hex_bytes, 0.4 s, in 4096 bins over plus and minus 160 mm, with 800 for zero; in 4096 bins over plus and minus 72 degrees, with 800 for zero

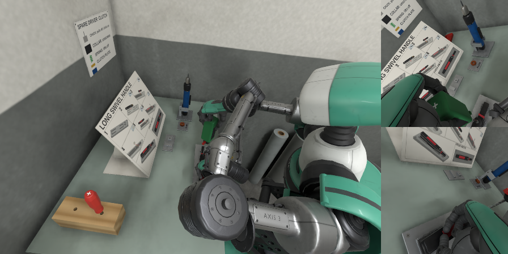R 104 634 384, -2 100 1, -52 -2 85, 0, tips 18 38 106, 19 56 107, 6 43 74, -10 40 66, -22 39 60. L 116 434 504, -1 100 0, 79 1 -61, 35, tips 15 -22 124, 23 -72 125, 8 -72 125, -10 -43 56, -22 -42 51. Base. Camera 661, 6 67 74, 100 -9 0

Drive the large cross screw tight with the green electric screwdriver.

8007FF817800800800FFF8068367DD80B7CD7EA8088007E680A8047E880B8007E58007FF8267FD7F880EC94800800800800800800800800800800800800800800800800800800
